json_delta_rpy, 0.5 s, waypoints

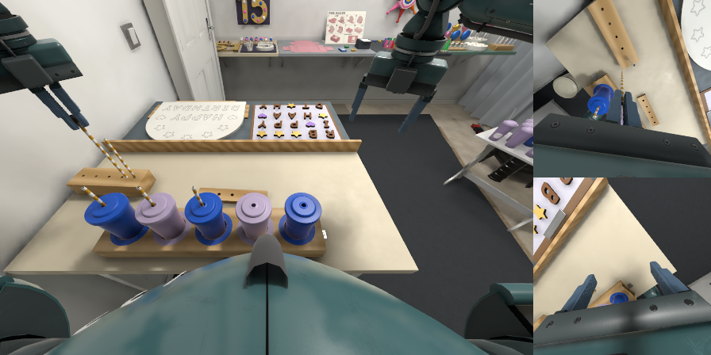R 470 -248 1084, 1 1 -100, -50 -87 -1, 94. L 422 373 1111, 1 0 -100, 71 -71 1, 6. Base. Head 0 48. Camera 108 0 1295, 67 0 -74, 0 -100 0

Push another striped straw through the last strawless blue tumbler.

{"right": {"position": {"x": 0.2, "y": -0.1, "z": 0.0}}, "left": {"position": {"x": -69.0, "y": -183.0, "z": 56.7}, "rotation": {"roll": -0.5, "pitch": 0.4, "yaw": 0.0}, "grip": 0.07}, "base": {"forward": 0.1, "left": 0.0, "turn_left": 0.0}, "head": {"pan": 0.1, "tilt": -0.1}}
